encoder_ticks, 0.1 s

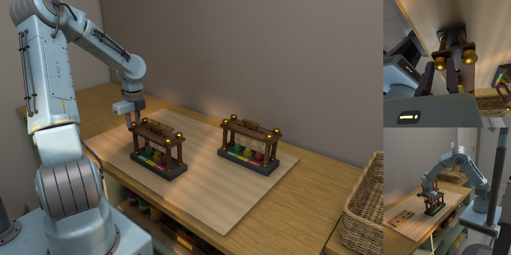R joints -70 35 -50 114 21 57 78, 434 248 168, -1 0 -100, 100 -7 -1, 25. Torso joints 571. Base. Camera -135 -514 614, 67 59 -45, 65 -76 -1
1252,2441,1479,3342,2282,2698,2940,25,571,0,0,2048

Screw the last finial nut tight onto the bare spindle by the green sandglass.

1202,2485,1384,3352,2343,2745,3164,0,570,0,0,2048
